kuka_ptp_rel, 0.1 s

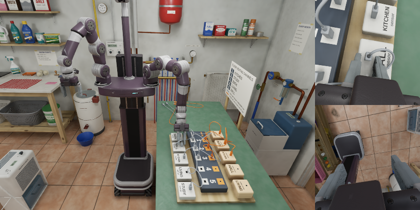R joints 31 1 8 131 0 40 -31, 286 -323 318, 0 0 -100, 0 -100 0, 94. L joints 39 56 20 104 -38 -39 -1, 452 396 58, 61 1 -79, 1 -100 0, 27. Torso joints 893. Base. Camera 1333 228 823, -88 1 -48, 0 100 1

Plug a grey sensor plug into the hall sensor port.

L: PTP_REL {A1 0.74, A2 -2.05, A3 0.33, A4 2.03, A5 -0.49, A6 -0.24, A7 -0.31}
